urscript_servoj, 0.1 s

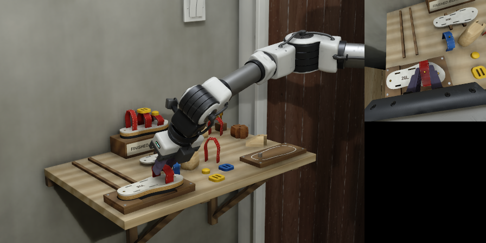R joints -33 94 -103 79 -121 87 105, 559 597 903, 60 13 -79, 20 -98 0, 21. Torso joints 651. Base. Camera -479 1044 1328, 87 -42 -27, -44 -90 -3
servoj([-0.5840, 1.6372, -1.7909, 1.3794, -2.1151, 1.5112, 1.8298])
rq_move(206)
set_torso([0.651])
set_base([0.000, 0.000, 0.0000])

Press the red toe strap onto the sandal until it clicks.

servoj([-0.5859, 1.6278, -1.7980, 1.3764, -2.1227, 1.5046, 1.8346])
rq_move(255)
set_base([0.000, 0.000, 0.0001])
